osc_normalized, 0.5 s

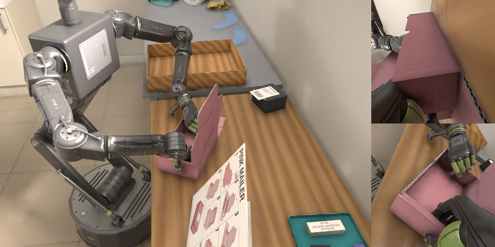R 514 -165 811, 1 -8 -100, -10 99 -9, 14, tips 15 35 121, 22 65 124, 4 64 124, -13 62 121, -27 66 109. L 528 58 815, 87 -2 -50, -8 98 -18, 0, tips 15 -37 105, 19 -51 108, 6 -46 62, -10 -43 56, -22 -42 51. Base. Camera 854 -858 1639, -33 71 -62, 92 39 -3

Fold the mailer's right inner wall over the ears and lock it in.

[0.000, -0.010, -0.003, 0.053, 0.006, 0.020, 1.00, 0.001, 0.016, -0.004, -0.004, -0.028, -0.006, 0.001, -0.015, 0.001, 0.004, -0.022, -0.003, 0.000, -0.024, 0.000, 0.000, 0.000, 0.000, 0.000, 0.000, 0.000, 1.00, 0.000, 0.000, 0.000, 0.000, 0.000, 0.000, 0.000, 0.000, 0.000, 0.000, 0.000, 0.000, 0.000, 0.000, 0.000, 0.000, 0.000, 0.000]
